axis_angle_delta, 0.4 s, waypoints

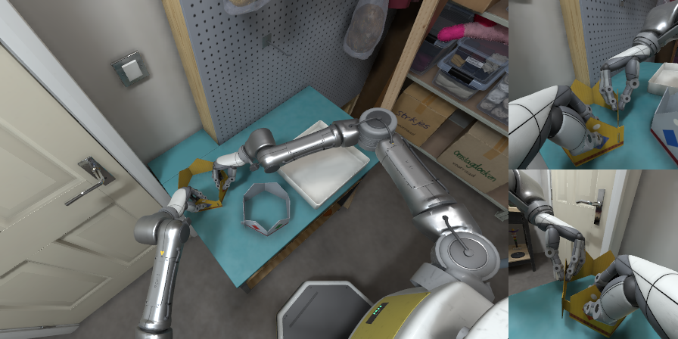R 716 -35 84, -16 45 -88, 84 53 12, 0, tips 17 42 134, 25 56 135, 7 54 135, -12 51 131. L 715 55 84, -21 -45 -87, -80 59 -11, 0, tips 17 -42 134, 25 -55 135, 7 -54 135, -11 -52 131. Camera 333 143 926, 36 -32 -88, -71 -71 -3

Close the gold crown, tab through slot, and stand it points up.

right position: 0.0 1.1 0.0; rotation: 0.11 -0.48 -0.87 0.8; thumb: -0.6 1.9 -0.7; index: -0.2 -1.0 -0.4; middle: -0.1 -0.4 -0.2; ring: 0.1 -0.3 -0.1
left position: 0.0 0.0 0.0; thumb: 0.1 -2.1 -0.8; index: -0.3 1.2 -0.5; middle: -0.1 0.5 -0.2; ring: 0.0 0.4 -0.2
